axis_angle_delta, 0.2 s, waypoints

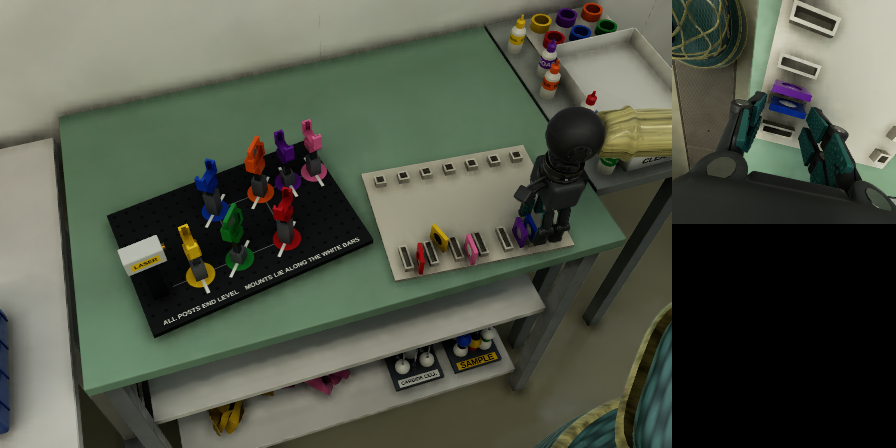R 533 -311 848, 0 -1 -100, 96 -28 1, 54. Camera 82 354 1849, 51 -27 -81, -49 -87 -1

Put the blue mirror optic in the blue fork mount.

position: 0.0 0.1 0.0; gripper: 3.7
